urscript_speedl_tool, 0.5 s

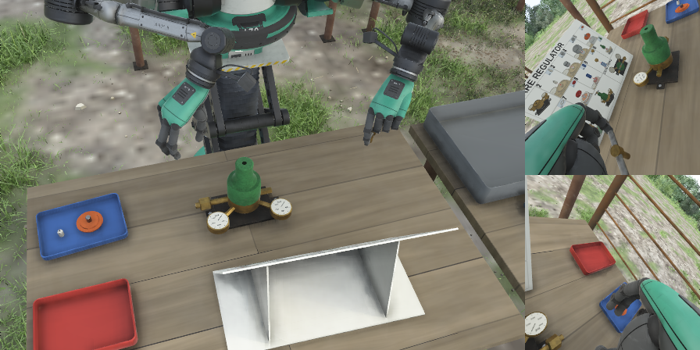R -126 748 708, -1 100 0, -72 -1 -70, 48, tips 15 15 124, 24 79 125, 6 79 125, -10 40 66, -21 39 60. L 289 802 820, 0 100 0, 52 0 85, 42, tips 15 -8 124, 14 -86 125, 6 -45 63, -10 -43 56, -22 -42 51. Base. Camera 982, 3 76 64, 100 -4 0

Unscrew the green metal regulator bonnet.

speedl(in_tool([0.138, -0.171, 0.033, -0.01, -0.01, 1.33]), a=5) # right
rq_move(127) # right
set_thumb([0.000, 0.000, 0.000]) # right
set_index([0.000, 0.000, 0.000]) # right
set_middle([0.000, 0.000, 0.000]) # right
set_ring([0.000, 0.000, 0.000]) # right
set_little([0.000, 0.000, 0.000]) # right
speedl(in_tool([-0.112, 0.142, 0.068, 0.01, 0.00, -0.39]), a=5) # left
rq_move(182) # left
set_thumb([0.000, 0.000, 0.000]) # left
set_index([0.000, 0.000, 0.000]) # left
set_middle([0.000, 0.000, 0.000]) # left
set_ring([0.000, 0.000, 0.000]) # left
set_little([0.000, 0.000, 0.000]) # left
set_base([0.000, 0.001, 0.000])
